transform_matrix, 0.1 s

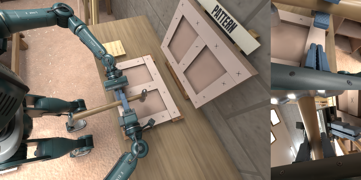R 463 -91 131, 3 100 0, 0 0 -100, 23. L 457 -81 51, 0 -90 -43, -100 0 0, 3. Base. Camera 417 -295 646, 19 39 -90, 94 -34 5
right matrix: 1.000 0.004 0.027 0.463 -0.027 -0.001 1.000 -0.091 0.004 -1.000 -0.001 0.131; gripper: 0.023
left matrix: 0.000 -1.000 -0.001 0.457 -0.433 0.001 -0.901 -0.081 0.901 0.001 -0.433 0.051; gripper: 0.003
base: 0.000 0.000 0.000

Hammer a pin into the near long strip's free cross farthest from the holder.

right matrix: 1.000 0.010 0.027 0.463 -0.027 -0.001 1.000 -0.091 0.010 -1.000 -0.001 0.131; gripper: 0.000
left matrix: 0.001 -1.000 -0.002 0.456 -0.436 0.001 -0.900 -0.080 0.900 0.002 -0.436 0.047; gripper: 0.005
